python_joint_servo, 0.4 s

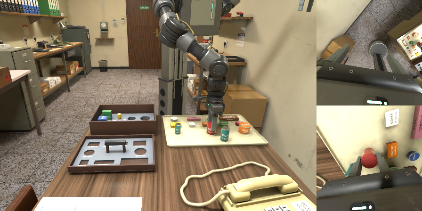R joints 66 33 -104 73 -58 -12 -107, 516 -312 41, 0 0 -100, -83 56 0, 41. L joints 142 31 -140 86 -77 43 130, 538 377 567, 0 0 -100, 0 -100 0, 110. Torso joints 913. Base. Camera 1045 -1031 489, -74 56 -37, 60 80 0
right.servo_j([1.143, 0.580, -1.815, 1.273, -1.010, -0.205, -1.864])
right.gripper.move(0.041)
left.servo_j([2.481, 0.543, -2.442, 1.504, -1.347, 0.759, 2.276])
left.gripper.move(0.110)
torso.move(0.913)
base.move(0.000, 0.000, 0.000)

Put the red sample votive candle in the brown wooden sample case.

right.servo_j([1.215, 0.711, -1.825, 1.510, -1.066, -0.239, -1.770])
right.gripper.move(0.033)
left.servo_j([2.485, 0.543, -2.440, 1.509, -1.349, 0.759, 2.279])
